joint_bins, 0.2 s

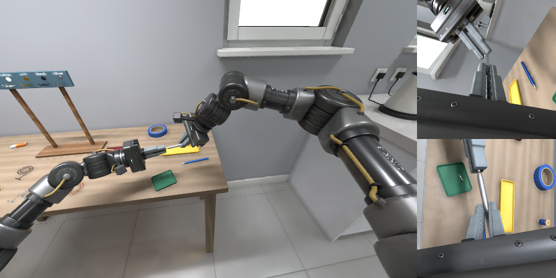R joints 100 18 -85 93 -61 -3 -125, 609 16 163, 33 53 -78, 84 22 50, 9. L joints 48 39 -42 98 -35 22 153, 596 93 153, 25 -97 1, -6 -2 -100, 5. Torso joints 604. Camera 137 -13 516, 80 -12 -58, -15 -99 0

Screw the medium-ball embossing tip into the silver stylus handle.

128 128 128 128 128 128 128 0 132 132 117 130 138 128 57 0 128
